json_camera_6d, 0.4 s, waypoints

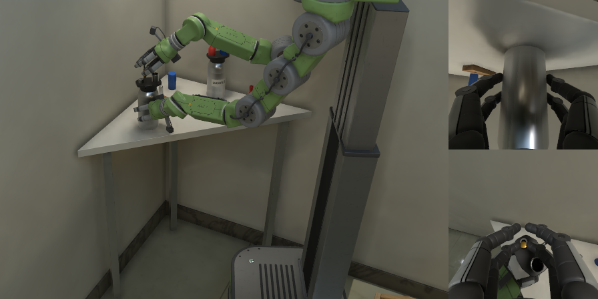R -285 -288 1932, -78 46 43, 12 -56 82, 6, tips 18 -11 147, 18 11 147, -18 12 147, -18 -12 147. L -276 -142 2045, -52 2 85, -82 29 -50, 67, tips 18 43 146, 18 -40 147, -18 -40 147, -18 43 147. Base. Camera 1942, 6 -82 -57
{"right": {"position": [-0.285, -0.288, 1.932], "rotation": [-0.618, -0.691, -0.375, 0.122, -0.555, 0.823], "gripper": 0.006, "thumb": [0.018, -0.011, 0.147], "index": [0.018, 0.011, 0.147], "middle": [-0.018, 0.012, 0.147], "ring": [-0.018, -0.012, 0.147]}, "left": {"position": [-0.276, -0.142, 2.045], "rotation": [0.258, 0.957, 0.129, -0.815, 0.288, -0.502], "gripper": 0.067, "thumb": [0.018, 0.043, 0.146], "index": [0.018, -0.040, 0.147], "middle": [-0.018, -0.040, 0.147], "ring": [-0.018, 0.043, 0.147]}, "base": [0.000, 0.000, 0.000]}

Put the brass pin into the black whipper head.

{"right": {"position": [-0.298, -0.287, 1.934], "rotation": [-0.614, -0.693, -0.378, 0.122, -0.556, 0.822], "gripper": 0.006, "thumb": [0.018, -0.010, 0.147], "index": [0.018, 0.011, 0.147], "middle": [-0.018, 0.000, 0.142], "ring": [-0.018, -0.002, 0.143]}, "left": {"position": [-0.276, -0.142, 2.045], "rotation": [0.257, 0.957, 0.132, -0.815, 0.288, -0.502], "gripper": 0.052, "thumb": [0.019, 0.025, 0.144], "index": [0.019, -0.010, 0.141], "middle": [-0.017, -0.010, 0.140], "ring": [-0.017, 0.010, 0.140]}, "base": [0.000, 0.000, 0.000]}
